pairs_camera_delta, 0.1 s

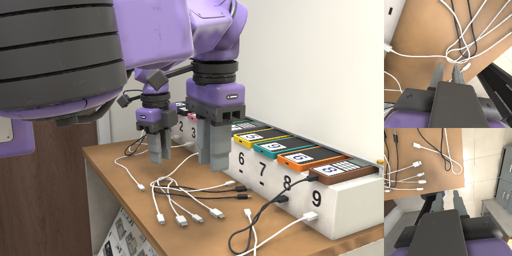R 33 49 612, 0 96 27, 47 24 -85, 26. L -75 66 936, 6 96 27, -57 26 -78, 24. Base. Camera 387, 0 -96 -27

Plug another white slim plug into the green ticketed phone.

R: position x=+0 y=+0 z=+0 | L: position x=-25 y=+10 z=-28 rotation rx=+0.6 ry=+16.3 rz=+6.7 | base forward=+0 left=+0 turn_left=+0.0
